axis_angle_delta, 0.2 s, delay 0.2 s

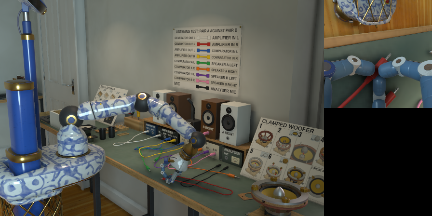R 362 -325 10, -26 52 -82, 59 75 29, 9, tips 0 -13 133, 9 5 132, -11 8 133. Base. Camera -594 -1432 642, 63 75 -20, 77 -64 0

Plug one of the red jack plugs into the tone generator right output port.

position: 0.1 -0.1 2.1; rotation: 0.43 -0.01 -0.90 4.1; gripper: 0.0; thumb: 0.0 0.3 -0.2; index: -0.1 0.0 0.0; middle: 0.3 -0.4 -0.2
base: 0.0 0.0 0.0
